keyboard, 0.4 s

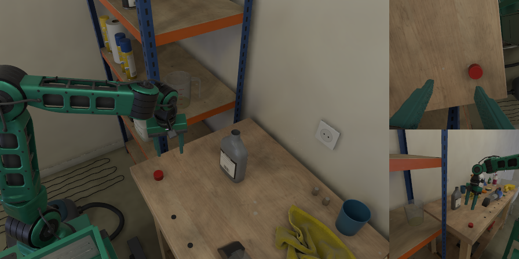R -106 774 729, -1 99 13, -99 1 -16, 70. Camera 924, -1 68 74, 100 2 0

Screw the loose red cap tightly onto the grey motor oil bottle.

> a47 f56 w1 k6 q21 l2
